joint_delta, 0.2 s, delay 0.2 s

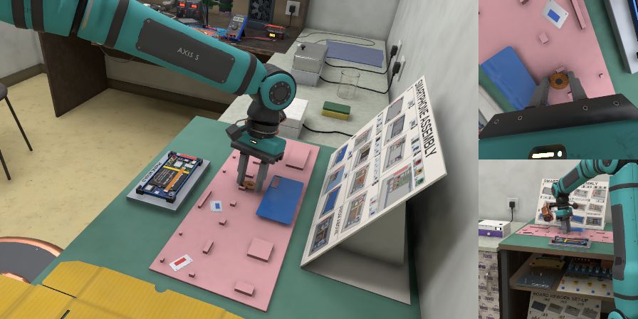R joints -35 10 103 -8 75 -36, 606 344 20, -4 -19 -98, -96 28 -1, 37. Camera 749 -311 523, -21 81 -55, 95 31 9

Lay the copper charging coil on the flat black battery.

R499497492501512500498
